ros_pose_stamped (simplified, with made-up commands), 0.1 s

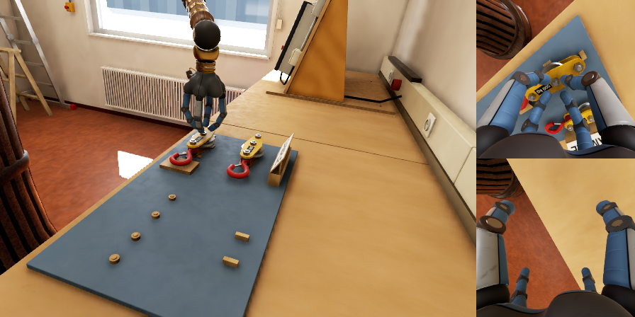R 353 -670 1252, 1 -1 -100, 17 -99 1, 195, tips 0 -110 179, 109 0 179, 0 109 179, -109 0 179. L 548 292 1050, -1 1 -100, 3 100 1, 33, tips 0 26 180, 27 0 179, 0 -27 179, -27 0 179. Base. Camera 771 -603 1416, -9 88 -47, 99 15 8
right_pose: {position: {x: 0.3529, y: -0.6696, z: 1.2524}, orientation: {x: 0.996, y: 0.086, z: 0.004, w: 0.004}}
right_gripper: {position: 0.1954}
right_thumb: {thumb_x: 0.0000, thumb_y: -0.1096, thumb_z: 0.1789}
right_index: {index_x: 0.1094, index_y: 0.0000, index_z: 0.1790}
right_middle: {middle_x: 0.0000, middle_y: 0.1094, middle_z: 0.1790}
right_ring: {ring_x: -0.1094, ring_y: 0.0000, ring_z: 0.1790}
left_pose: {position: {x: 0.5483, y: 0.2920, z: 1.0499}, orientation: {x: -0.016, y: -1.000, z: -0.004, w: 0.004}}
left_gripper: {position: 0.0333}
left_thumb: {thumb_x: 0.0000, thumb_y: 0.0264, thumb_z: 0.1795}
left_index: {index_x: 0.0273, index_y: 0.0004, index_z: 0.1791}
left_middle: {middle_x: 0.0001, middle_y: -0.0265, middle_z: 0.1792}
left_ring: {ring_x: -0.0272, ring_y: 0.0001, ring_z: 0.1791}
base: {forward: 0.0000, left: 0.0000, turn_left: 0.000}

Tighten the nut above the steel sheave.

right_pose: {position: {x: 0.3530, y: -0.6694, z: 1.2524}, orientation: {x: 0.996, y: 0.086, z: 0.004, w: 0.004}}
left_pose: {position: {x: 0.5480, y: 0.2907, z: 1.0498}, orientation: {x: -0.011, y: -1.000, z: -0.004, w: 0.004}}
left_gripper: {position: 0.0334}
left_index: {index_x: 0.0271, index_y: 0.0004, index_z: 0.1792}
left_middle: {middle_x: -0.0004, middle_y: -0.0272, middle_z: 0.1795}
left_ring: {ring_x: -0.0277, ring_y: -0.0003, ring_z: 0.1787}
